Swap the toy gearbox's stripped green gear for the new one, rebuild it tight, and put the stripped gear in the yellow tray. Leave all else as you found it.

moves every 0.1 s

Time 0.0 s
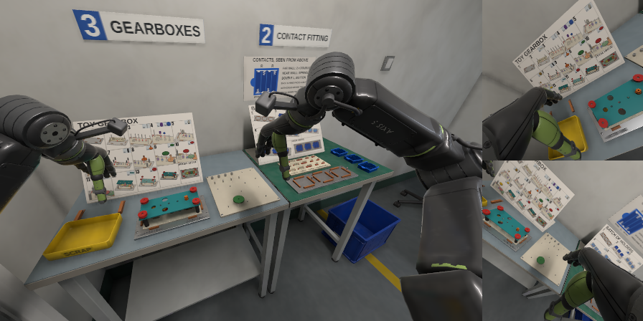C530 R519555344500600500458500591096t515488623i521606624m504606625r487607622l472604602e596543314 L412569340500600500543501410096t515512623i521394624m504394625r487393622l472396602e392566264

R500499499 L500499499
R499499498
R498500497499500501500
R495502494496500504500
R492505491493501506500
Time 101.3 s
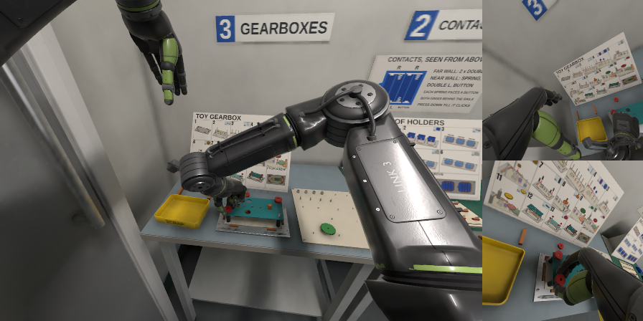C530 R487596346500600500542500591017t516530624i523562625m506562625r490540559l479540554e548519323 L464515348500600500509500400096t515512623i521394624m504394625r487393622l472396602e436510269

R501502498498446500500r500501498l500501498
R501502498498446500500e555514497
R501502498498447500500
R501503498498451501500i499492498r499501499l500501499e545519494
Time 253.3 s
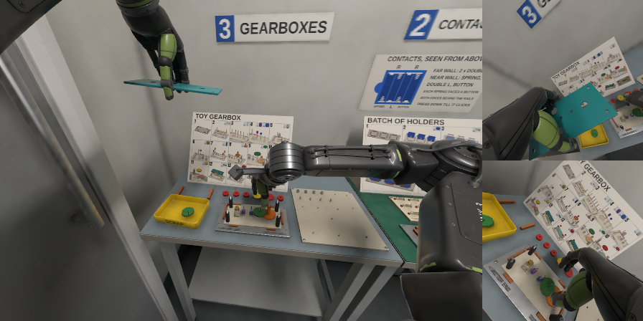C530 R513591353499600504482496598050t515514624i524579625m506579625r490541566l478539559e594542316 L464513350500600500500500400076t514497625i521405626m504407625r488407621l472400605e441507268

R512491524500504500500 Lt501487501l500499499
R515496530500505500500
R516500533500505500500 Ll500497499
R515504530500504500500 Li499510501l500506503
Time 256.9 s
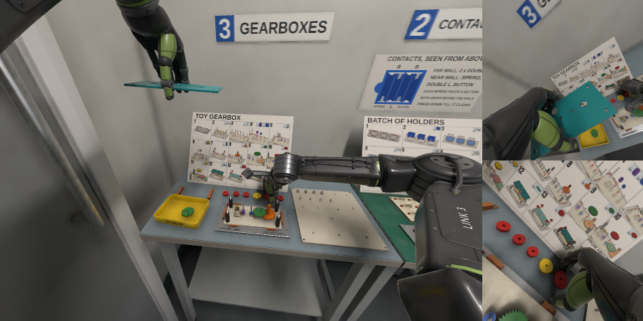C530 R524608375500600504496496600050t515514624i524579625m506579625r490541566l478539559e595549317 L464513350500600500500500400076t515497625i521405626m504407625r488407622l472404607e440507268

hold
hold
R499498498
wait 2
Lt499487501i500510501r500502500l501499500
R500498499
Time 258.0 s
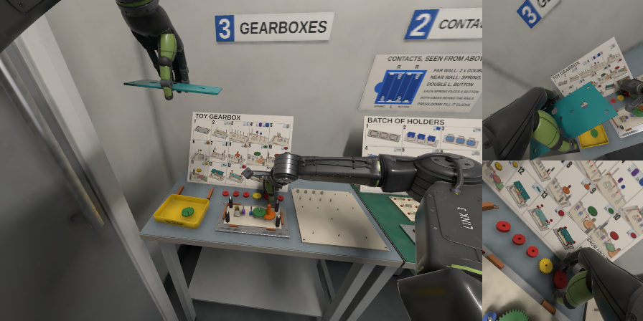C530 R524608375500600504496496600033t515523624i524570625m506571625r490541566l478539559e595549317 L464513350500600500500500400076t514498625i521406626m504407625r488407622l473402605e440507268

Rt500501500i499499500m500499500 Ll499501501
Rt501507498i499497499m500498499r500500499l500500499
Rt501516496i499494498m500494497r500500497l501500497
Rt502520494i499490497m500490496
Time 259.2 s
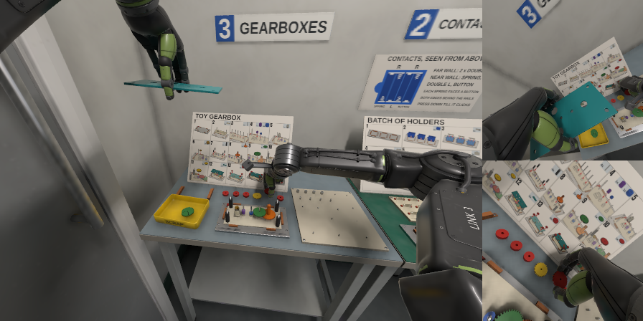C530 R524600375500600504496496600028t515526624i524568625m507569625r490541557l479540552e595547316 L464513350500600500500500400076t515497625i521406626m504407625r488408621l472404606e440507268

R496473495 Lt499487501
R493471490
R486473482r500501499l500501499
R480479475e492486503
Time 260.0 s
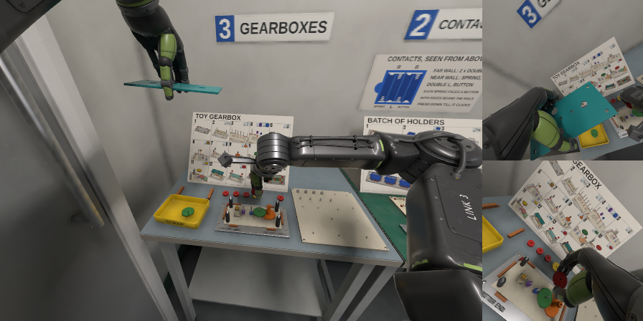C530 R511587358500600504496496600028t515526624i524568625m507569625r490542556l478542551e588539319 L464513350500600500500500400076t515498625i521406626m504407625r488408621l472403606e441507268

R486504481
R490506486
R494508491
R497508495
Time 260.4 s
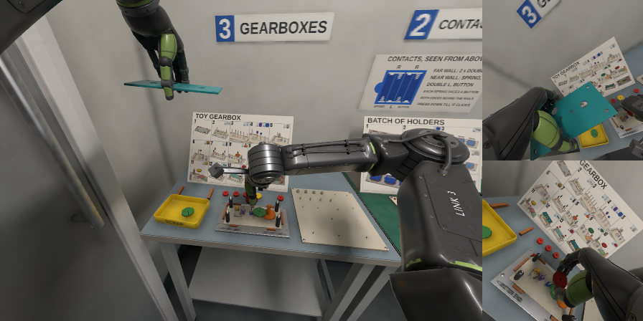C530 R506591352500600504496496600028t515526624i524568625m507569625r490542556l478542551e584539321 L464513350500600500500500400076t515498625i521406626m504407625r488408621l472403606e441507268

R499508498e499499500
R499507499e500499500
R499503499
hold
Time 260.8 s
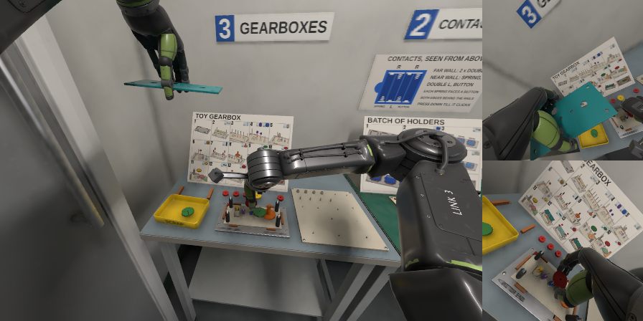C530 R506594352500600503496496600028t515526624i524568625m507569625r490542556l478542551e584539322 L464513350500600500500500400076t515498625i521406626m504407625r488408621l472403606e441507268

hold
R500499499
hold
R500500500
hold
R500500499
R500500499501500500500
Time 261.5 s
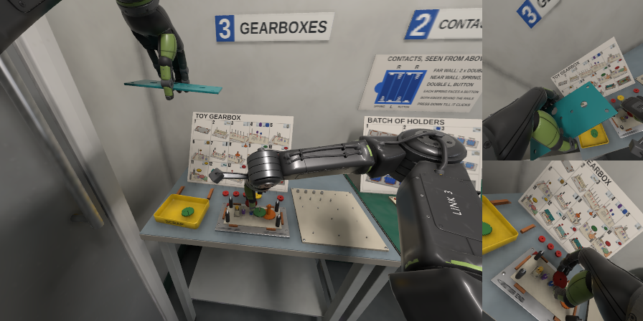C530 R506594352500600503496497600028t515526624i524568625m507569625r490542556l478542551e584539322 L464513350500600500500500400076t515498625i521406626m504407625r488408621l472404606e441507268

R500500499
R500500498
R499500498
R499500499
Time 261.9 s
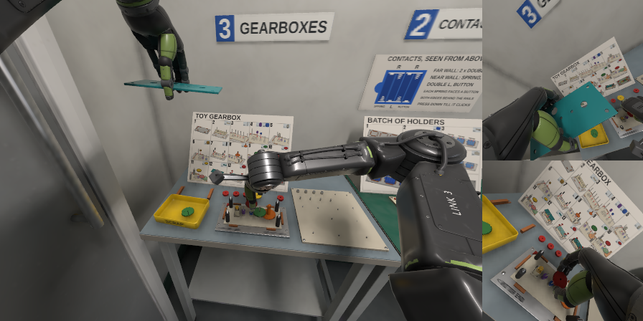C530 R506595352499600504496496600028t515526624i524568625m507569625r490542556l478542551e584540322 L464513350500600500500500400076t515498625i521406626m504407625r488408621l472403606e441507268

R500500499
R500500499
hold
R499500499
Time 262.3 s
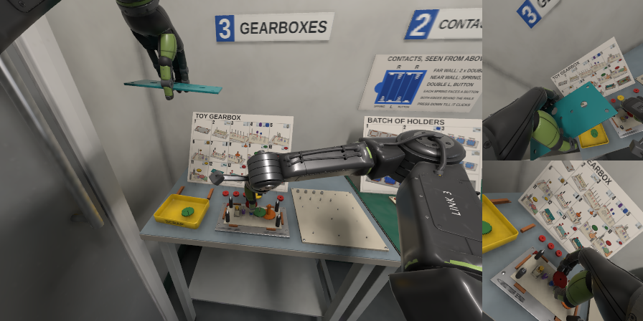C530 R506595352500600504496496600028t515526624i524568625m507569625r490542556l478542551e584540322 L464513350500600500500500400076t515498625i521406626m504407625r488408621l472403606e441507268

hold
R500500499
hold
hold
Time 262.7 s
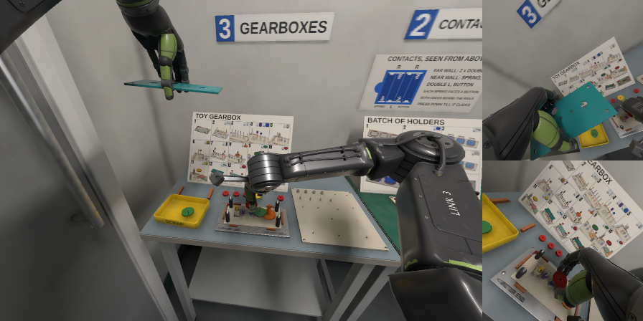C530 R506596352500600504496496600028t515526624i524568625m507568625r490542556l478542551e584540322 L464513350500600500500500400076t515498625i521406626m504407625r488408621l472403606e441507268

hold
R499500498
R499502498
R500503499
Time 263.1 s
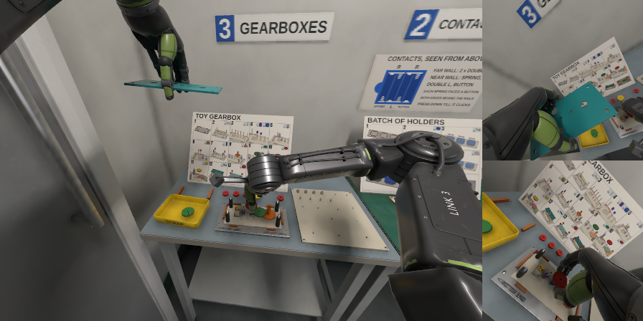C530 R506597352500600504496496600028t515526624i524568625m507569625r490542556l478542551e584540322 L464513350500600500500500400076t515498625i521406626m504407625r488408621l472404606e441507268

R500504499
R500504499
R499504499
R499504499
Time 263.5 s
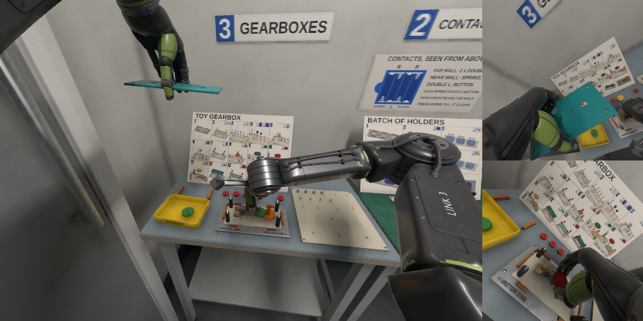C530 R506599352500600504496496600028t515526624i524568625m507568625r490542556l478542551e584541322 L464513350500600500500500400076t515498625i521406626m504407625r488408621l472403606e441507268

R499504499
R500504498
R500504498t503519494i498490497m499492497
hold
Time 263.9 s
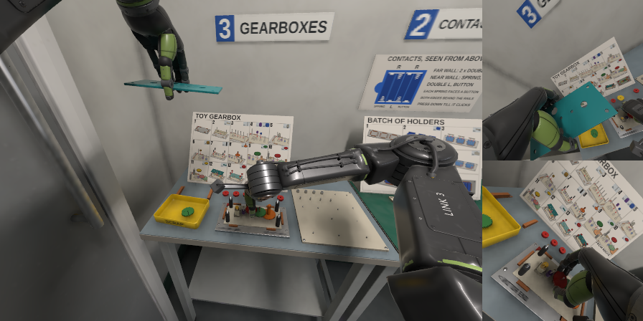C530 R506601352500600504496496600027t516526624i524568625m506568625r490542556l478542551e583542323 L464513350500600500500500400076t515498625i521406626m504407625r488408621l472404606e441507268

R499500499
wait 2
R500499499t501514496i499492498m500494498
Rt500505499i500497499m500498499
Rt500499500i500501500m500501500 Li500510501r500502501l500498499
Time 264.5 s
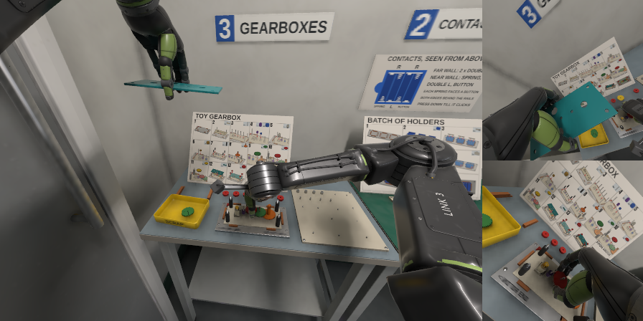C530 R506601352500600504496496600028t516526624i524569625m505569624r490542556l478542551e583543323 L464513350500600500500500400076t515498625i521406626m504407625r488408621l472404606e441507268

Rt500497500i500503500m500503500
Rt500496500i500505500m500505500
Rt500493500i500507500m500507500r500500503l500499504 Li500509501r500501500l500502501
Rt499494500i500505500r500499504l500499503
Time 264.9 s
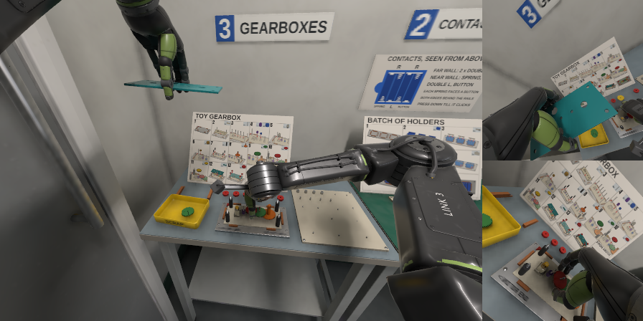C530 R506601352500600504496496600038t516521624i524574625m505574625r490542557l478541552e583543323 L464513350500600500500500400076t514498625i521406626m504407625r488407622l473403606e441507268

Rr500498507l501498506 Ll500499500
Rm501501500r500499504l500499503
Rr499500503l500500503
R499497499t500500501m501500501r500500502l500500502
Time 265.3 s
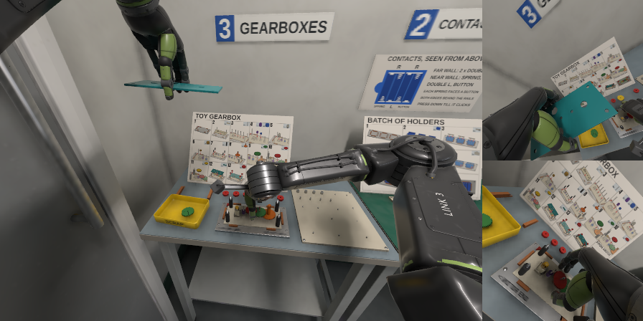C530 R506601352500600504496496600045t515517624i524577625m506577625r490541563l478539557e583543323 L464513350500600500500500400076t514497625i521406626m504407625r488407622l473404606e441507268

R499489499r500500502
R499480499r500500502
R500475500r500500502l501500501
R501475502r500499501
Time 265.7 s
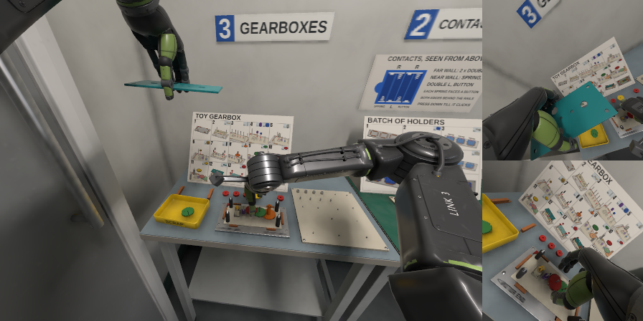C530 R506594352499600504496496600045t515517625i524577625m507577626r490541565l478539559e584540322 L464513350500600500500500400076t514497625i521406626m504407625r488407622l473404606e441507268

R503481511
R506487522e504496496
R509493531
R510497536 Lt501487500r500502500
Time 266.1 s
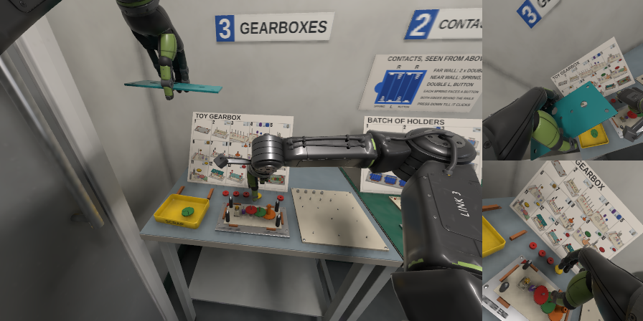C530 R508588361500600504496496600045t515517625i524577625m507577626r490540566l479539559e586539320 L464513350500600500500500400076t514497625i521406626m504407625r488407622l473404606e441507268

R510504535500500500500
R509509530
R507515521
R504519513
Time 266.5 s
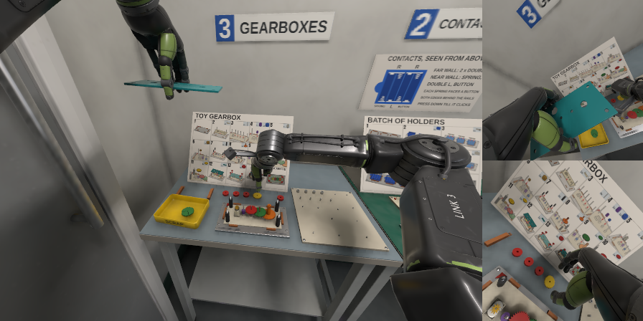C530 R512593375500600504496496600045t515517625i524577625m507577626r490540566l479539559e586542321 L464513350500600500500500400076t515497625i521406626m504407625r488407622l473404606e441507268

R501520506
R500518501
R500516499e500504501
R500514498e499502501
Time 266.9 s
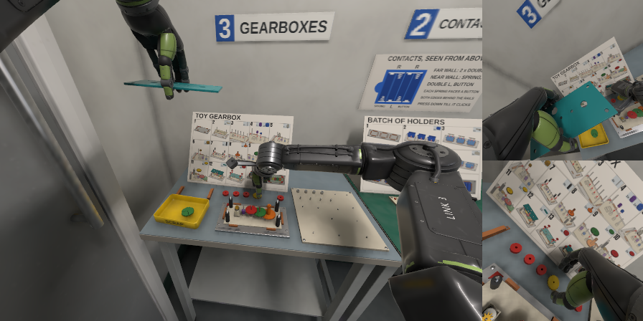C530 R513602377500600504496496600045t515517625i524577625m507577626r490540566l479539559e586545322 L464513350500600500500500400076t515497625i521406626m504407625r488407622l473404606e441507267

R499507498
hold
hold
hold
R500499499
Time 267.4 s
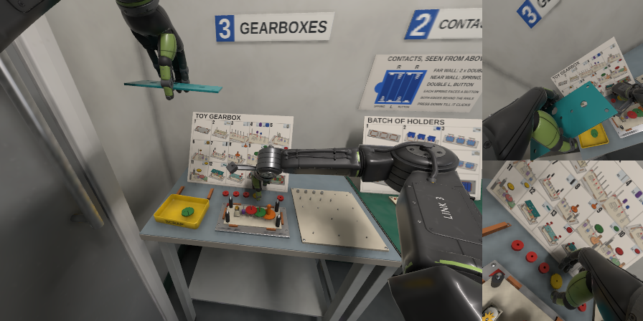C530 R513604377500600504496496600045t515517625i524577625m507577626r490540566l479539559e586546322 L464513350500600500500500400076t515497625i521406626m504407625r488407622l473404606e441507268

R499502499
R499504499
R499504498
R500504498
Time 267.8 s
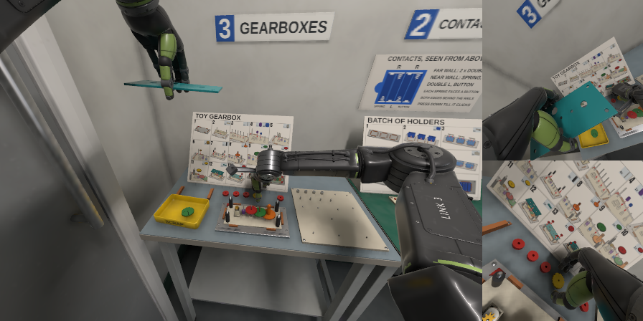C530 R513606377500600504496496600045t515517625i524577625m507577626r490540566l479539559e586546322 L464513350500600500500500400076t515497625i521406626m504407625r488407622l473404606e441507268

R500504498
R500504499
R500502499
R500501499
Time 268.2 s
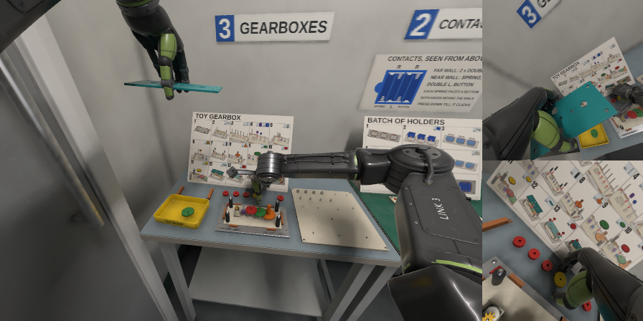C530 R513608377500600504496496600045t515517625i524577625m507577626r490540566l479539559e585547323 L464513350500600500500500400076t515497625i521406626m504407625r488407622l473404606e441507268

R499501499
R499502499
R500499499
hold
hold
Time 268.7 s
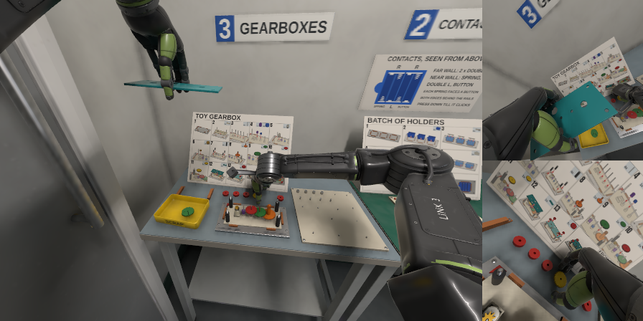C530 R513608377500600504496496600045t515517625i524577625m507577626r490540566l479539559e586548323 L464513350500600500500500400076t515497625i521406626m504407625r488407622l473404606e441507268

Rt500500499
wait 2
R499498498
R499497498
Rt500500501
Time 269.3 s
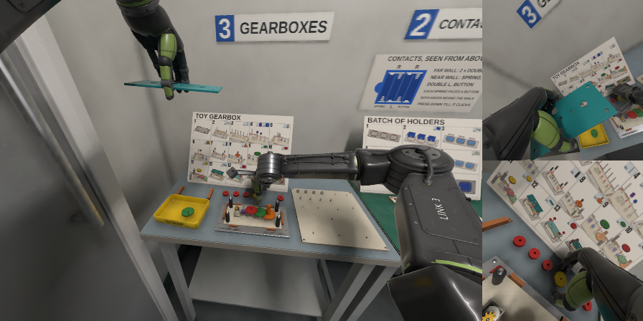C530 R513608376500600504496496600045t515517624i524577625m507577626r490540566l479539559e586548323 L464513350500600500500500400076t515497625i521406626m504407625r488407622l473404606e441507268

hold
hold
Rt500512500i500489500m500488500
Rt500513500
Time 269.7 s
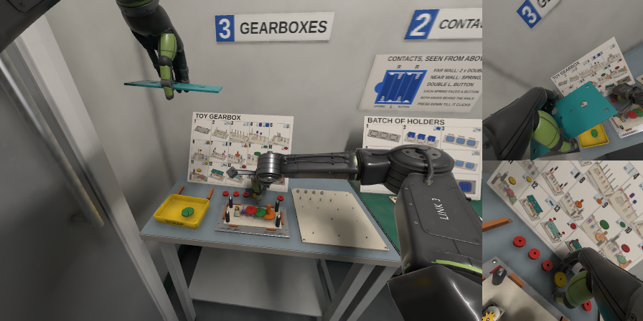C530 R513608376500600504496496600033t515523625i524571625m507571626r490540566l479539559e586547323 L464513350500600500500500400076t515497625i521406626m504407625r488407622l473404606e441507268

Rt500511499i500488500m500488499
Ri500498500m499497499
Rt501512496i499496498m499495497r500501498l500500498
Rt502521493i499493497m499492496r500500497
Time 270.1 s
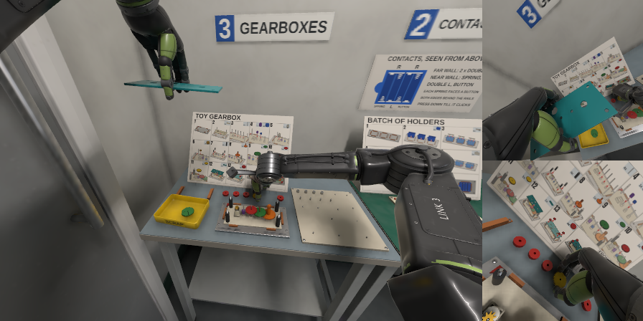C530 R513608376500600504496496600024t516528624i524567625m506567625r490540565l479539558e586547323 L464513350500600500500500400076t515497625i521406626m504407625r488407622l473404606e441507268

Ri499491497m500491496r500500497l500500497
Rt501519494m500490496r500500497
R500497499i498490497r500500497l501501498
R500496499r500500497l501501498
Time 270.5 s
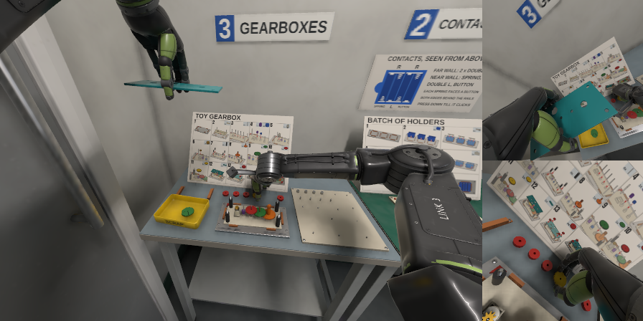C530 R513607376500600504496496600023t516529624i524567625m506567625r490540561l479540555e586547322 L464513350500600500500500400076t515497625i521406626m504407625r488407622l473404606e441507268

R499491499r500500497l500501498
R499485499
R499480499t500519494i499490498m500490497r500501497l500500498
R500479499
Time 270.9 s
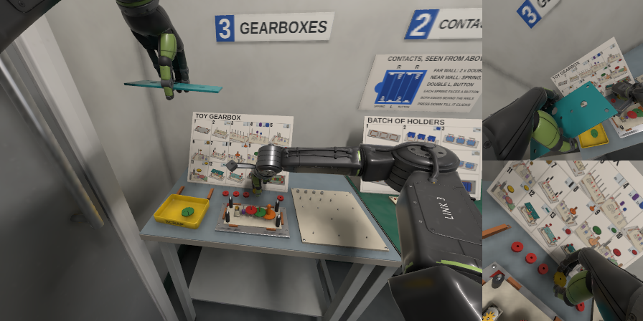C530 R513601376499600504496496600023t515529624i524567625m506567625r490541558l479541553e586546322 L464513350500600500500500400076t515497625i521406626m504407625r488407622l473404606e441507268

R499476497500502499500l500501498
R496472493500503499500
R492472486500504500500r499501499
R488475478500505500500e491485501
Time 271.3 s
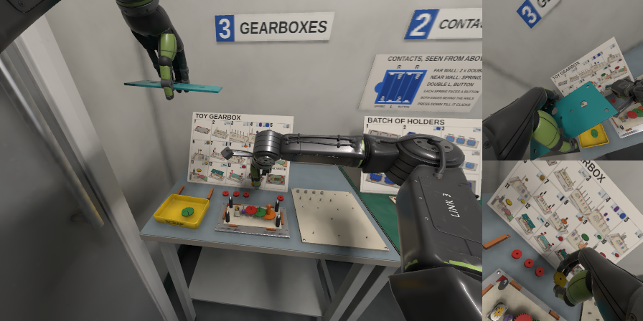C530 R511590372500600504501496600023t515529624i524567625m506567625r490542556l478542551e585542322 L464513350500600500500500400076t515497625i521406626m504407625r488407622l473404606e441507267

R484483470500505500500e488485502
R481491465500504500500t502519494r500502499e485488504
R482498467500504499500
R484501471500504499500
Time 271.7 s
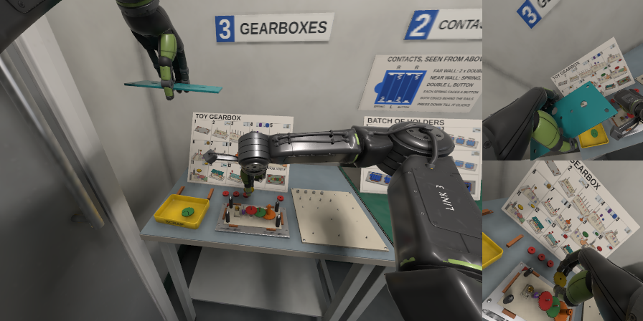C530 R503588359501600504507496600023t515529624i524567625m506567625r490543556l478542551e579537323 L464513350500600500500500400076t515497625i521406626m504407625r488407622l473404606e440507268

R487504477500503500500
R491505483500502500500
R494506489500501500500
R497508494500501500500
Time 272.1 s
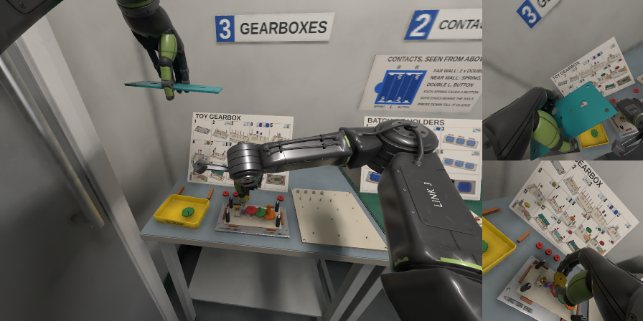C530 R500591352500600504510496599023t515529624i524567625m506567625r490543556l478542551e574536325 L464513350500600500500500400076t515497625i521406626m504407625r488407622l473404606e441507268

R499508497
R499508498
R499505498
R499502499
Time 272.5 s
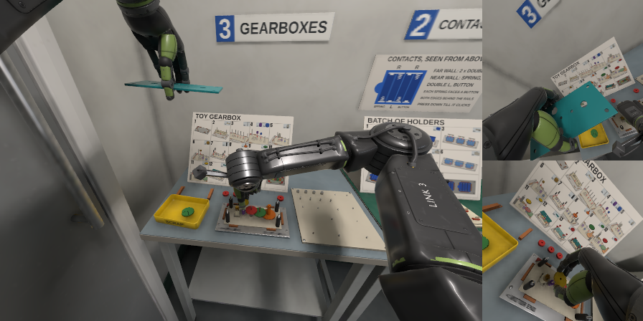C530 R499594352500600504511496599023t515529624i524567625m506567625r490543556l478542551e573538326 L465513350500600500500500400076t515497625i521406626m504407625r488407622l473404606e441507268

hold
R500499499
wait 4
R500499499
R500500499t503518495i498489497m500489496
hold
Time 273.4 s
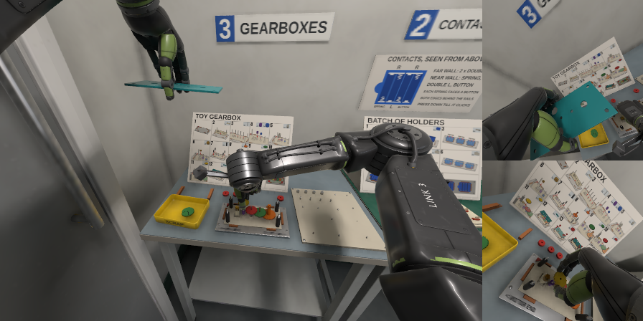C530 R500594352500600504511496599023t515529624i524567625m506567625r490543556l478542551e573538326 L464513350500600500500500400076t515497625i521406626m504407625r488407622l473404606e440507268

R500500498
hold
R500500499
R499500499
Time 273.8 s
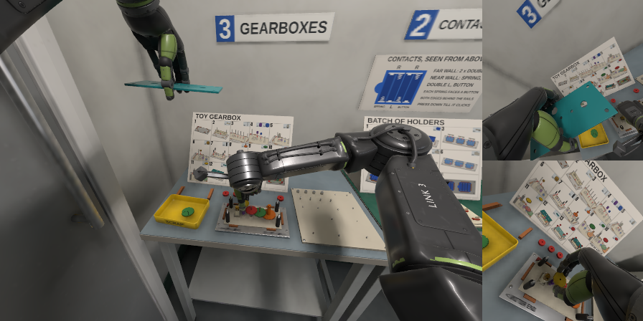C530 R500595352500600504511496599024t516528624i524566625m507566625r490543556l478542551e573538326 L464513350500600500500500400076t515497625i521406626m504407625r488407622l473404606e440507268

R499500499t501520494i498490497m499491497
hold
R500500499
hold
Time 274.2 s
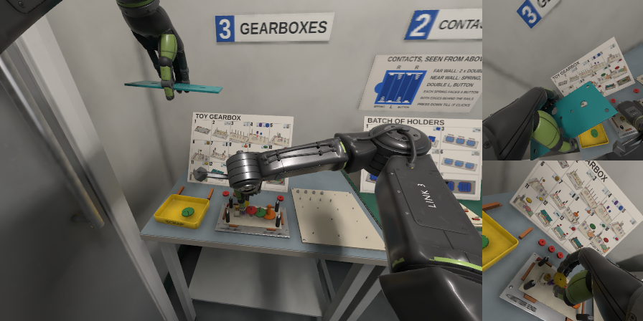C530 R500595352500600504511496599023t516528624i523566625m506566625r490543556l478542551e573538326 L464513350500600500500500400076t515497625i521406626m504407625r488407622l473404606e440507268

R500499499
hold
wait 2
Rt500520494i499490497 Lt500487501i499510501r501502500
hold
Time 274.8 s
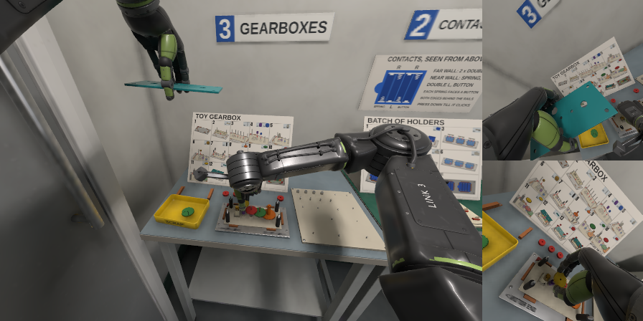C530 R500595352500600504511496599023t516528624i523566625m506566625r490543556l478542551e573538326 L464513350500600500500500400076t515497625i521406626m504407625r488407622l473404606e441507268

hold
hold
hold
R499499499
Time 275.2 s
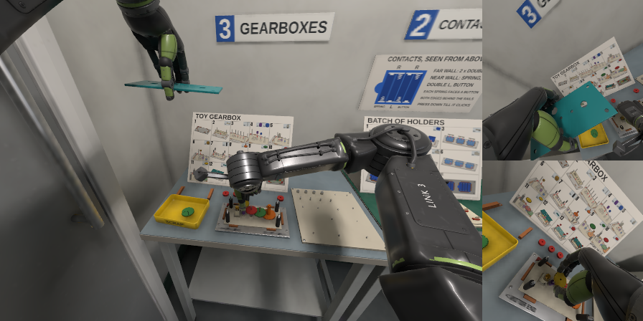C530 R500595352500600504511496599023t515528624i523566625m506566625r490543556l478542551e573538326 L464513350500600500500500400076t515497625i521406626m504407625r488407622l473404606e441507268

hold
R499500499
hold
hold
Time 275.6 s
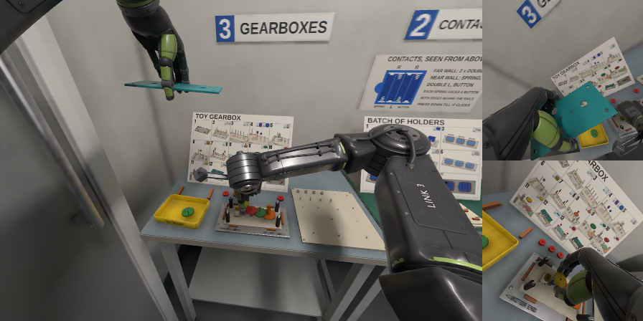C530 R500596352500600504511496599023t515528624i523566625m506566625r490543556l478542551e573538326 L464513350500600500500500400076t515497625i521406626m504407625r488407622l473404606e440507268

hold
R500499499
hold
hold
hold
